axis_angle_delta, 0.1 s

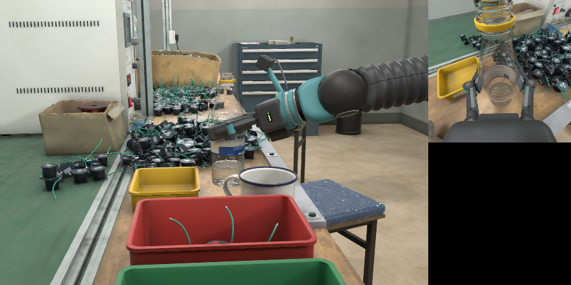R 569 391 867, 89 29 -34, 31 -95 0, 61. Camera 3 1049 1060, 65 -72 -24, -75 -66 -1

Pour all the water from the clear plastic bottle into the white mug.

position: -0.4 0.3 1.9; rotation: 0.85 0.52 0.01 0.7; gripper: 5.7
